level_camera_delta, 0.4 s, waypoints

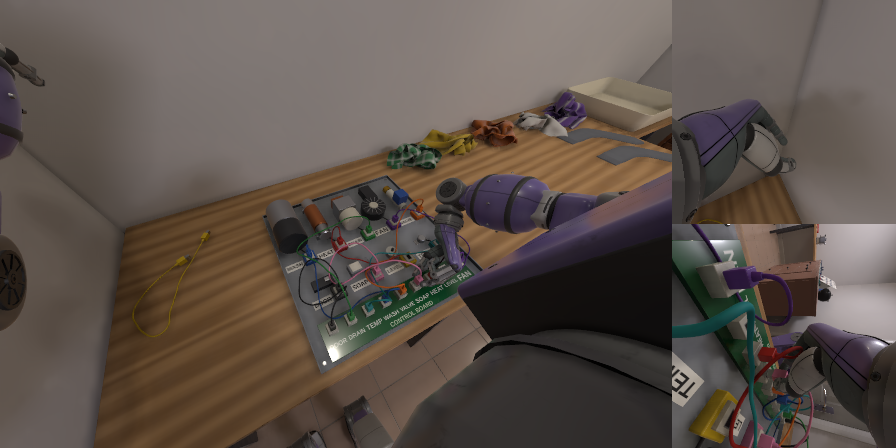R 213 513 256, -69 64 -33, 42 -1 -91, 4, tips 15 33 124, 16 60 125, 7 45 66, -10 42 59. L -514 126 411, -16 73 66, 97 0 24, 13, tips 15 -27 125, 15 -66 125, 6 -43 74, -10 -40 66. Base. Head -28 50. Camera 1409, 0 76 64, 100 0 0

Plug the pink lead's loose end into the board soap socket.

R500507501500507500496t502515495i502485494m500500498r500501498 L500499500500500500501t500500500i500500500m500500500r500500500 B500500500
